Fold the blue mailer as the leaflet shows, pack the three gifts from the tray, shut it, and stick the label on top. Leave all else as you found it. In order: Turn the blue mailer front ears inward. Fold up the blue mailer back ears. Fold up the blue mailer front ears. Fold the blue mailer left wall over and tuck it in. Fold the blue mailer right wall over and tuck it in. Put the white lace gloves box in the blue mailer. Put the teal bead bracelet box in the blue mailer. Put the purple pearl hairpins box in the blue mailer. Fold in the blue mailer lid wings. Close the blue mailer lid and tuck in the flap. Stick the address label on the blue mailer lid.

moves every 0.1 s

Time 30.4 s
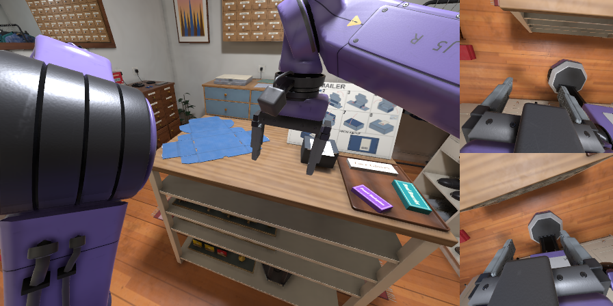C532 R524553317500600500589500455094e564527250 L419569343500600500590500455094e471518277 E526533

hold
R500499500 L500499500
R500496500e500496500 L500496500e500496500
R500491500e500491500 L500491500e500491500
R500485500e501485500 L500485500e500485500
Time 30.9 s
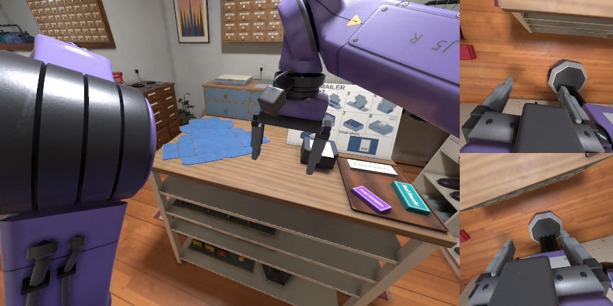C532 R524553317500600500589500455094e564528249 L419569343500600500590500455094e470518277 E526533

R500481499e501481500 L500481499e500481500
R500476499e500477500 L500477499e500477500
R500472500e498475500 L500473500e499475499
R500468500e495473499 L500468500e498473499
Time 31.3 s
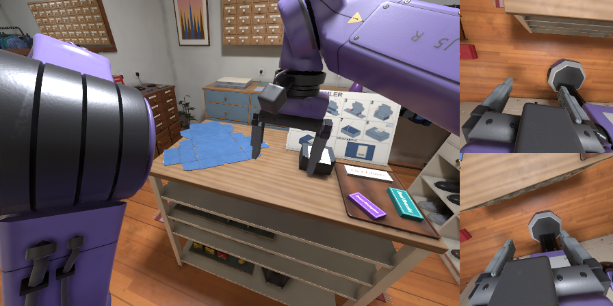C532 R524552317500600500589500455094e563528249 L419568343500600500590500455094e470519277 E526533

R500471500e497474500 L500470500e499474499
R500473500e498474500 L500472499e499474500
R500475500e500475500 L500475500e500475500
R500475500e500475500 L500475500e500475500
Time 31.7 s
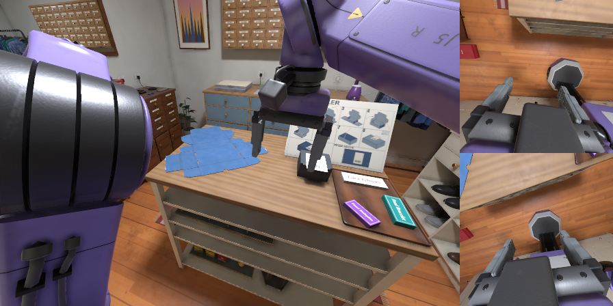C532 R524551317500600500589500455094e562528249 L419567343500600500590500455094e470518276 E526533

R500476500e501475500 L500476500e500475500
R500475500e501475500 L500475500e500475500
R500474500e500474500 L500474500e500475500
R500474500e500475500 L500475500e500475500
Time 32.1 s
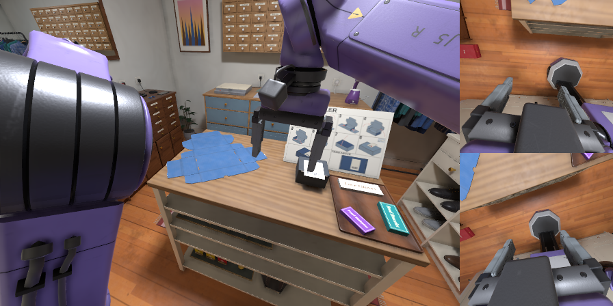C532 R524551317500600500589500455094e563528249 L419567343500600500590500455094e470518276 E526533

R500476500e501475500 L500476500e501475500
R500475500e501475500 L500475500e500475500
R500476500e501474500 L500475500e501475500
R500474500e500474500 L500474500e500474500
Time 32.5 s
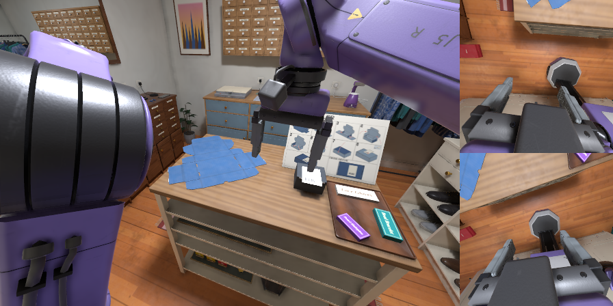C532 R524551317500600500589500455094e563528249 L419568343500600500590500455094e470519277 E526533

R500474499e500474500 L500474500e500474500
R500474499e500474500 L500474500e500474500
R500474500e500474500 L500474499e500475500
R500474500e500474500 L501474499e500474500
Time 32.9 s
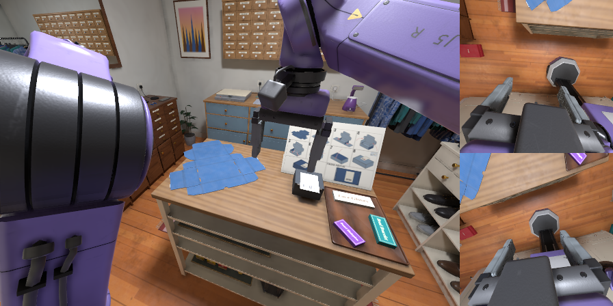C532 R524551317500600500589500455094e563528249 L419567343500600500590500455094e470519277 E526533

R500474500e500474500 L501474500e500474500
R500474500e500474500 L500474500e500474500
R501475500e501474500 L500475500e500474500
R500475500e501474500 L500475500e500474500
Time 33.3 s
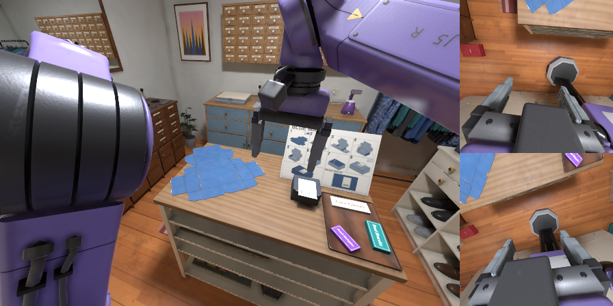C532 R524551317500600500589500455094e563528249 L419568343500600500590500455094e470519277 E526533

R500474500e500474500 L500474500e500474500
R500474500e500474500 L500474500e500474500
R500473500e500474500 L500473499e500474500
R500475499e501474500 L500475500e500474500
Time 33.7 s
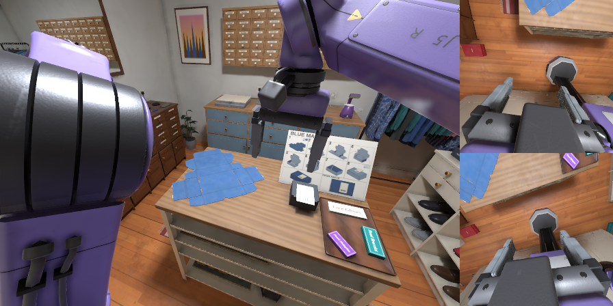C532 R524551317500600500589500455094e563528249 L419568343500600500590500455094e470519277 E526533

R500477499e503475500 L500477500e501475500
R500482500e505477500 L500482500e502478501
R501487500e504484500 L500488499e502484501
R501493500e502491500 L500493500e501491500
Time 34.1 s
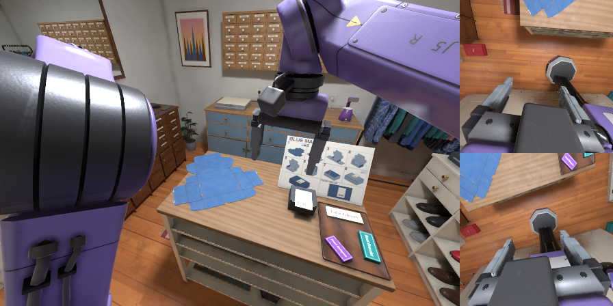C532 R524553317500600500589500455094e564528250 L419570343500600500590500455094e471518277 E526533

hold
hold
hold
E498502
R500499500 E483515
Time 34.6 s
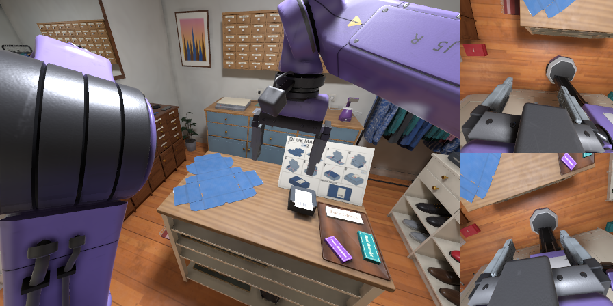C532 R524553317500600500589500455094e564527250 L418569343500600500590500456094e470518277 E526533

E458536
E437555
E435557
E454540
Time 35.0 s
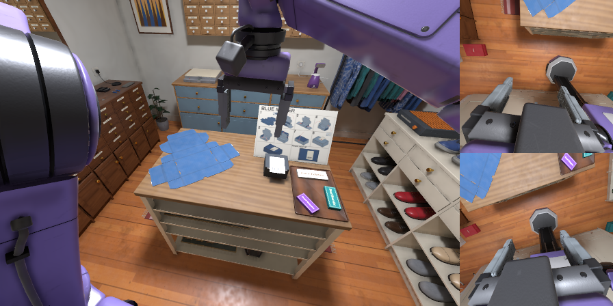C542 R505549322500600500597500474094e558523263 L397565326500600500597500474094e461514271 E515543

hold
hold
hold
hold
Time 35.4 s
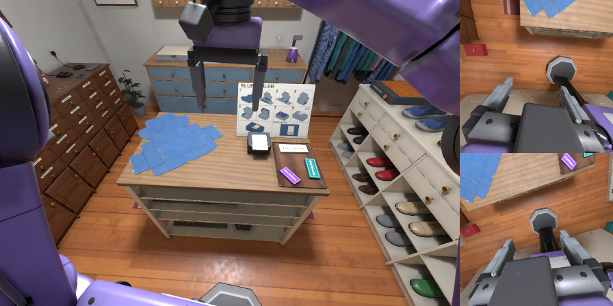C546 R497547323500600500598500482094e555522269 L389564317500600500598500483094e458512269 E510547

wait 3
B501500505
B502500513
B504500522
L499500500 B506500531
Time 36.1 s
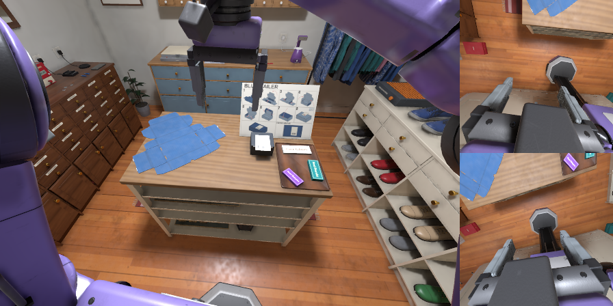C546 R497547323500600500598500482094e554522269 L389564317500600500598500483094e457512269 E510547

R498500500 B508500539
L499500500 B509500547
L499500499 B511501554
B512501562
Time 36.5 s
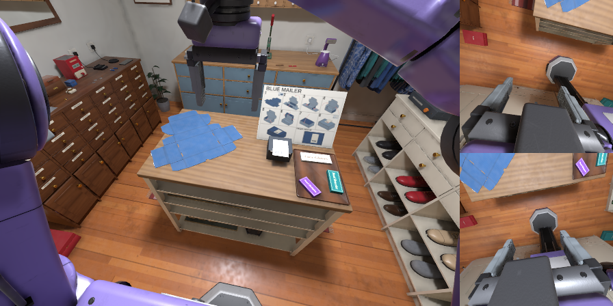C546 R497547322500600500598500482094e555522269 L389564317500600500598500483094e457512268 E510547

R499500500 B513501567
B514501572
B515501577
L499500500 B516501581
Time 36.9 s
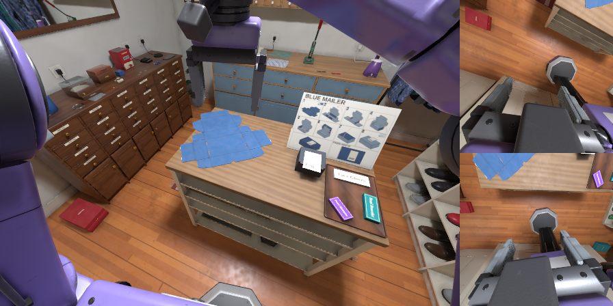C546 R497547323500600500598500482094e554522269 L389564317500600500598500483094e457512268 E510547

B516501584
L499500499 B517501586
R499499499 B517501588
B517502588
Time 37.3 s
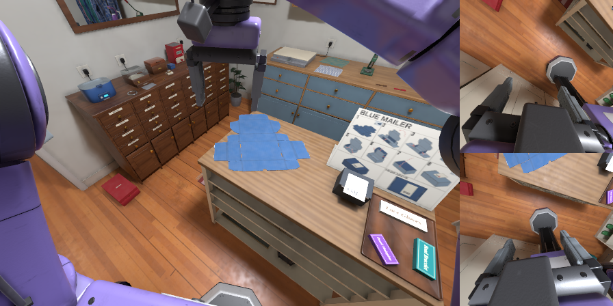C546 R497547323500600500598500482094e554522269 L389564317500600500598500483094e457512268 E510547

B517502588
B517502586
B516501582
B516501579
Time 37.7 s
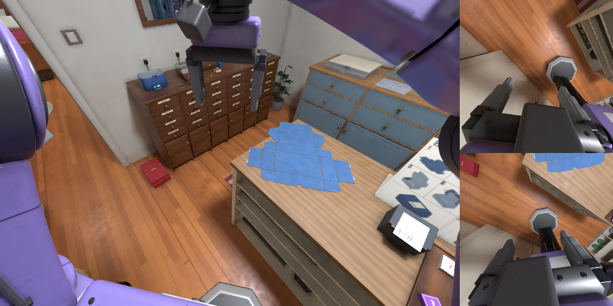C546 R497547322500600500598500482094e554522269 L389564317500600500598500483094e457512268 E510547

B515501575
B514501572
B512501565
B511501558
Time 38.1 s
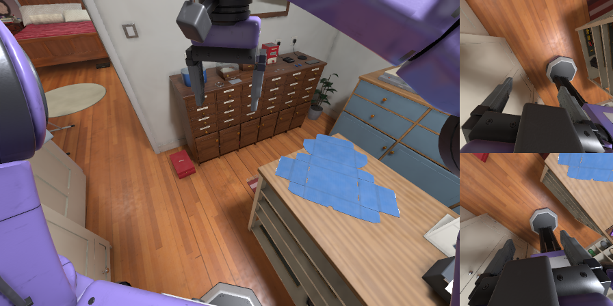C546 R497547322500600500598500482094e554522269 L389564317500600500598500483094e457512268 E510547

R501500499 L501499500 B510501551
B509501544
B507501536
B505501527
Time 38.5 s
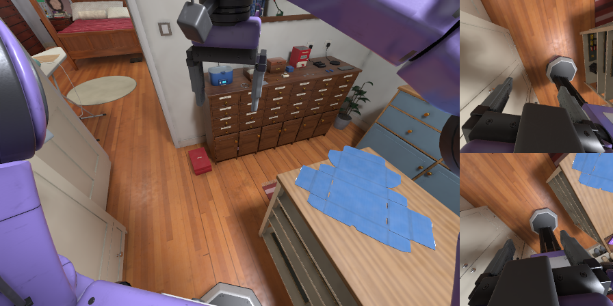C546 R497547322500600500598500482094e555522269 L389564317500600500598500483094e458512268 E510547

L501500500 B503501518
R501499499 B502501509
R502499499 L502500500 B501500500
L502499500 B503500490
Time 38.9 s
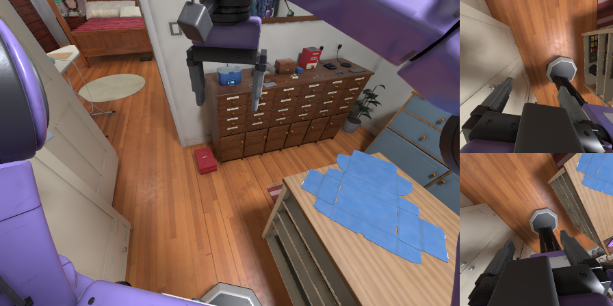C546 R497547323500600500598500482094e555522269 L389564317500600500598500483094e458512269 E510547

B506500478
B509500466
R502501502 L502500503 B511500455
B514500445
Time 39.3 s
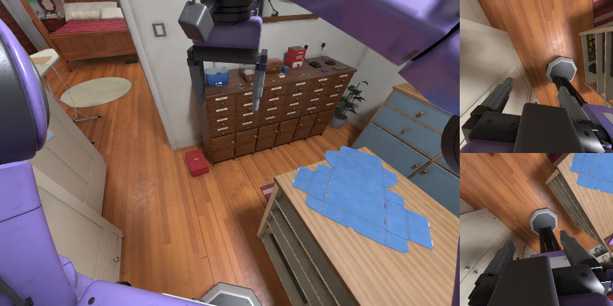C546 R497547323500600500598500482094e555522269 L389564317500600500598500483094e458512269 E510547

B517499436
R502500500 L502500500 B519499429
L502500501 B520499423
R502500501 B521499418
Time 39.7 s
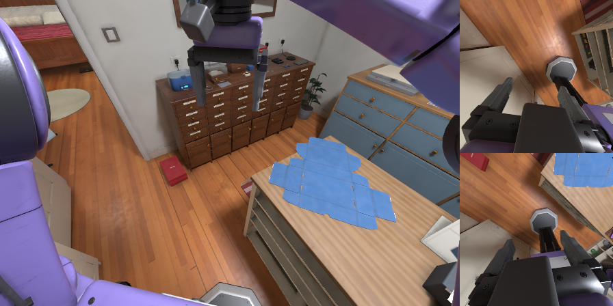C546 R497547322500600500598500482094e555522269 L390564317500600500598500483094e458512269 E510547

B522499414
B523498412
B523498411
L502499500 B523498413
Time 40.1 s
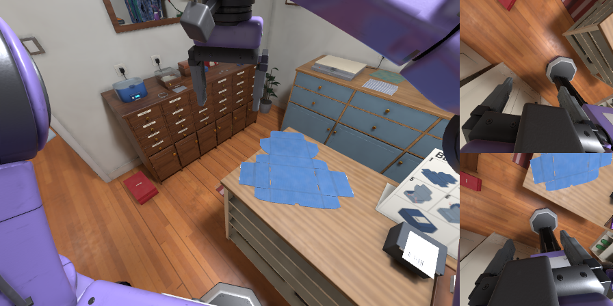C546 R498547323500600500598500482094e555522269 L390564318500600500598500483094e458512268 E510547

B521498417
B520498422
B519499428
L499499497 B517499437
